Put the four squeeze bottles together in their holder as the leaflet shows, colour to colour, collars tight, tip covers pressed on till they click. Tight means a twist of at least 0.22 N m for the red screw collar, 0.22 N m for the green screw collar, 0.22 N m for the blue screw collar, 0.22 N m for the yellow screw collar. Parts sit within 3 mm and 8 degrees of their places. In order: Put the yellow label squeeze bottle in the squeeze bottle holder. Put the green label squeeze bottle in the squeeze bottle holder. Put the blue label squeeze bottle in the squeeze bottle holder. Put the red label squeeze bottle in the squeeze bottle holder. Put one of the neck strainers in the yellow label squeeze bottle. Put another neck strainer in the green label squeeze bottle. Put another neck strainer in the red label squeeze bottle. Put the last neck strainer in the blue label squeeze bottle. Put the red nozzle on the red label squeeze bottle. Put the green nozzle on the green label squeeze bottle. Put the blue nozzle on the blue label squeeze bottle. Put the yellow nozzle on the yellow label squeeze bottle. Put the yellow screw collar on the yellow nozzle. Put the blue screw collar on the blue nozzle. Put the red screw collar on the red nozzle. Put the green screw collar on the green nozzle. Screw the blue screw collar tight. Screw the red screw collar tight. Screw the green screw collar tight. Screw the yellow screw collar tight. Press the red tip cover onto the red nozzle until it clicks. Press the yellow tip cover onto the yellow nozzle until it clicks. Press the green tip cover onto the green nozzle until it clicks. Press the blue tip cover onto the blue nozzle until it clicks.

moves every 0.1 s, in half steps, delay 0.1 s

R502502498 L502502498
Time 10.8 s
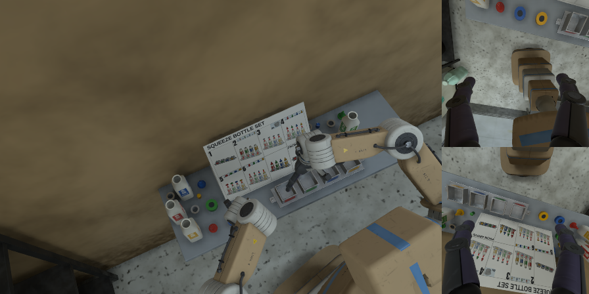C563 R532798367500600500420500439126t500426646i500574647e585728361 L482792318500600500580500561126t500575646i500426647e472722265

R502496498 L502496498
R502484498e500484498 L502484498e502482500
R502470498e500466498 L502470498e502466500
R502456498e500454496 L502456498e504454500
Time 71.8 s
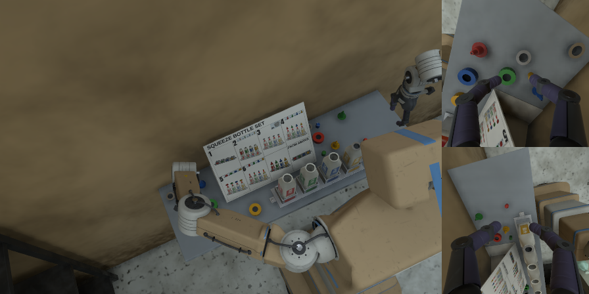C563 R618807424499600500514500401045t500469646i500530647e668719414 L429851365501600499419501559044t500531646i500470646e449751323

L480542500502502502500
L494522501502502502500
L500508500
R500502498
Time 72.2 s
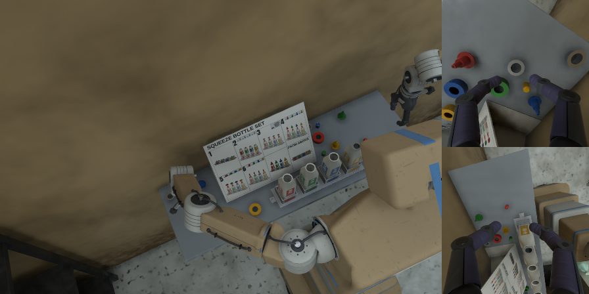C563 R618807424500600500514500401045t500469646i500530647e668719414 L425858365500600500420501560044t500531646i500470646e451758327

hold
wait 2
L498510498
L496522496
L498534496
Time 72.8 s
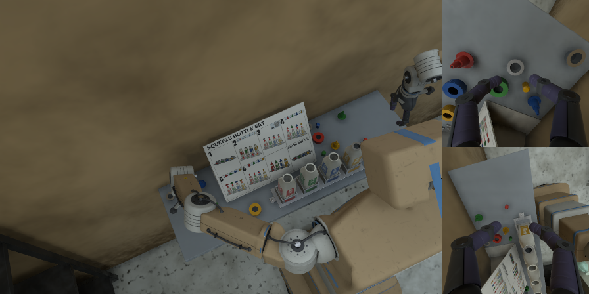C563 R618807424500600500514500401045t500469646i500530647e667719414 L425859365500600500420500560044t500531646i500470646e451759327

L500540498
L502542498
L502536500
L502526498
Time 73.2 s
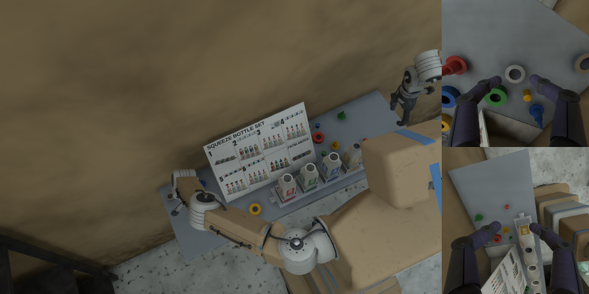C563 R618807424500600500514500401045t500469646i500530647e667719414 L425867365500600500420500560044t500531646i500470646e454765330

L500516498
L500508498
hold
hold
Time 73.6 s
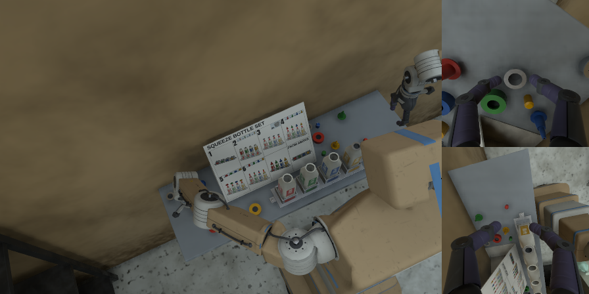C563 R618807424500600500514500401045t500469646i500530647e667719414 L425870365500600500420500560044t500531646i500470646e456768332

Lt500496500i500504500
hold
Lt500496500i500504500
Lt500496500i500504500
Lt500496500i500504500
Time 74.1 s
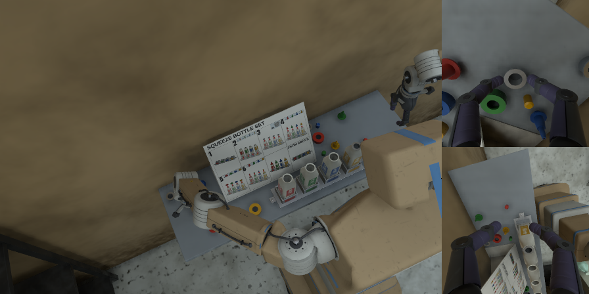C563 R618807424500600500514500401045t500469646i500530647e667719414 L425870365500600500420500560036t500527646i500474646e456768332

Lt500501500i500501500
Lt500499500i500502500
hold
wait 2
L506484501i500503499
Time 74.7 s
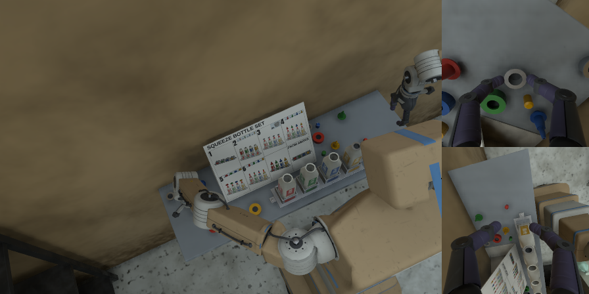C563 R618807424500600500514500401045t500469646i500530647e667719414 L425870365500600500420500560034t500526646i500475647e456768332

L516464501
L540448506
L563446512t500498500
L583446515i500502500
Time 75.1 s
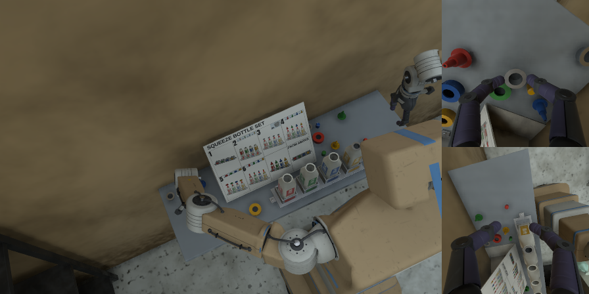C563 R618807424500600500514500401045t500469646i500530647e667719414 L430862366500600500420499560034t500526646i500475646e452762328

L595444518
L599446521t500498499
L599448521
L601448521e510468527
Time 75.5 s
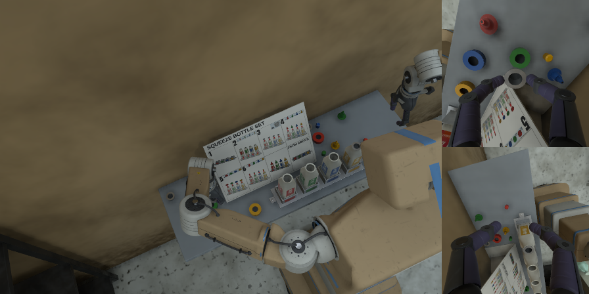C563 R618807424500600500514500401045t500469646i500530647e667719414 L449851370499600501420499560034t500525646i500475647e449754324

L600448523
L600450523
L602450523e526470546
L602450523e533456553
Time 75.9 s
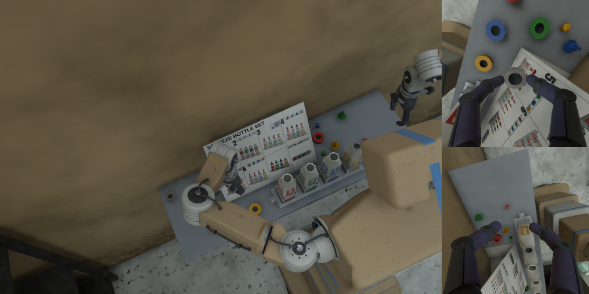C563 R618807424500600500514500401045t500469646i500530647e667718414 L470840375499600501420499560034t500525646i500475647e452748330

L600450523e543446558
L600450523e547452556
L600454523e553454555
L603460521e560456553
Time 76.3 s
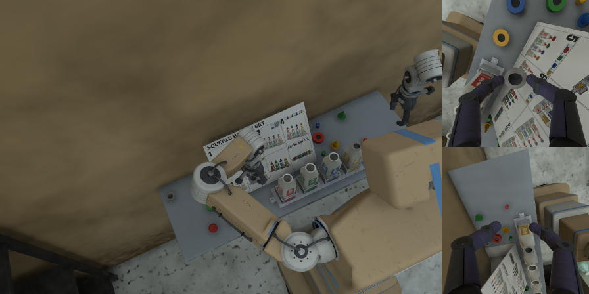C563 R618807424500600500514500401045t500469646i500530647e667719414 L490829381499600500420499560034t500525646i500475647e460738341

L603460521e566462552
L609464518e570462548
L609470516e578464545
L609480512e580476543
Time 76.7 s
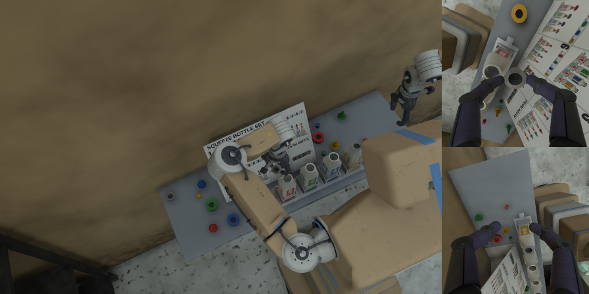C563 R618807424500600500514500401045t500469646i500530647e667719414 L512821385499600500420499560034t500525646i500475647e474730352

L608490508e579490539
L602498503
L590508500
L562516499
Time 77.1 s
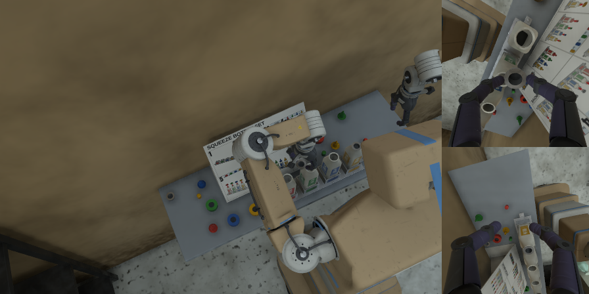C563 R619807424500600500514500401045t500469646i500530647e667719414 L534819387499600500420500560034t500525646i500475647e491727361

L538522497
L516516497
hold
hold
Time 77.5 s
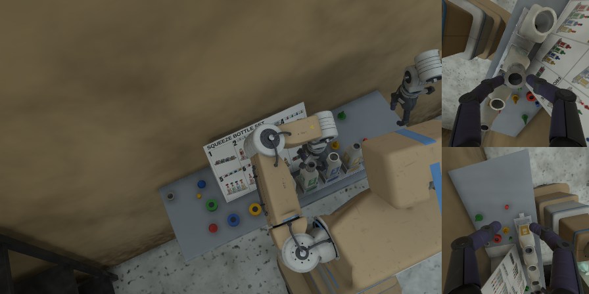C563 R619807424500600500514500401045t500469646i500530647e667719414 L541822387499600500420500560034t500525646i500475647e499730364

L498502498
L498504498
L498512500
L498520500
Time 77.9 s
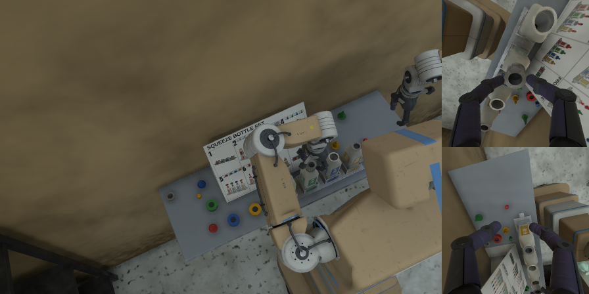C563 R619807424500600500514500401045t500469646i500530647e667719414 L541822387500600500420500560034t500525646i500475647e499730364

L498528500
L500532500500500500500
L500530498
L498520498t500499500
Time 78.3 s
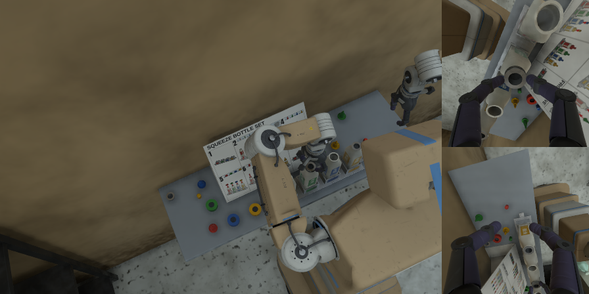C563 R619807424500600500514500401045t500469646i500530647e667719414 L541828388500600499420500560034t500525646i500475647e499734365

L498510498i500501500
Lt500501500i500499500
Lt500503500i500496500
Lt500505500i500495500
hold
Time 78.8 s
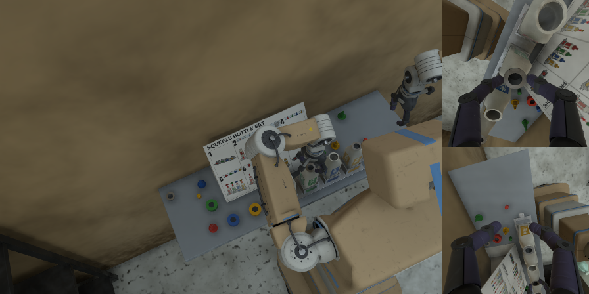C563 R619807424500600500514500401045t500469646i500530647e667719414 L541830388500600499420500560038t500527646i500473647e500736366

Li500498500
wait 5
L498502496
hold
hold
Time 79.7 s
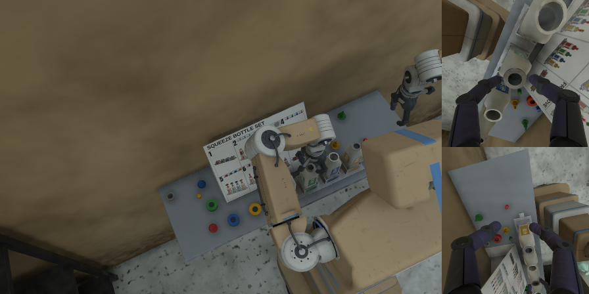C563 R619807424500600500514500401045t500469646i500530647e667719414 L541830388500600500420500560044t500531646i500470647e499736366

hold
L500484498
L496468498
L482464496500496502500
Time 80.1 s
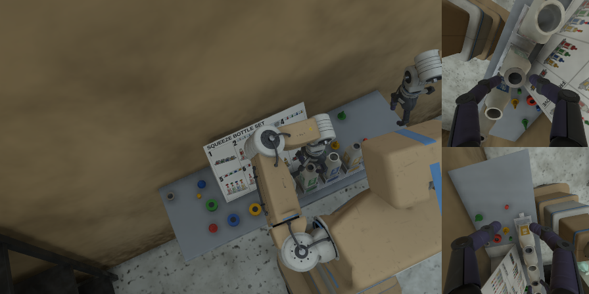C563 R619807424500600500514500401045t500469646i500530647e667719414 L541827388500600500420500560044t500531646i500470647e499735365

L462470495502492502500t500502500i500499500
L435480490504488502500
L407488488506482505500e429480468
L391500486508478505500i500499500e423486461
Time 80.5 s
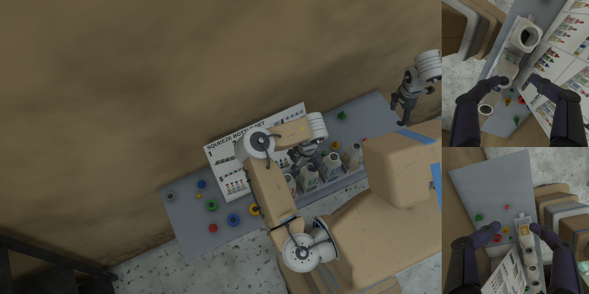C563 R619807424500600500514500401045t500469646i500530647e667719414 L531821387498600502416497555046t500532646i500469647e492730362

L385506488510474505500
L385510486510472505500
L383514484509470507500
L385518484511470507500
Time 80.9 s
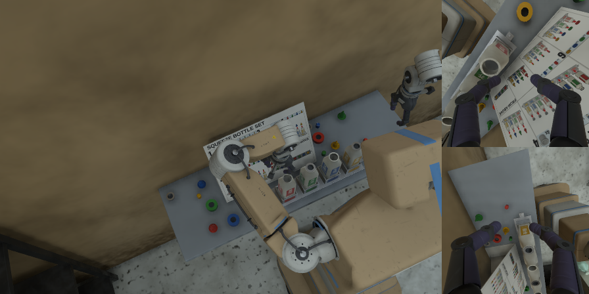C563 R618807424500600500514500401045t500469646i500530647e667719414 L507822385494600508408492537047t500532646i500469647e475729353

L389522484514470505500
L387524482514468505500e437516436
L387526482516466505500e442518433
L389526484516466503500e446522429
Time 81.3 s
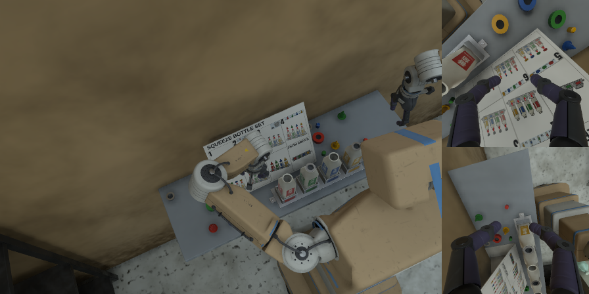C563 R618807424500600500514500401045t500469646i500530647e667719414 L483827382488598514402486515047t500532646i500469647e461733340

L387530484518466504500e449526423
L391532484518468504500e458528428
L391532484518468502500e466530433
L391534488518468500500e470540433
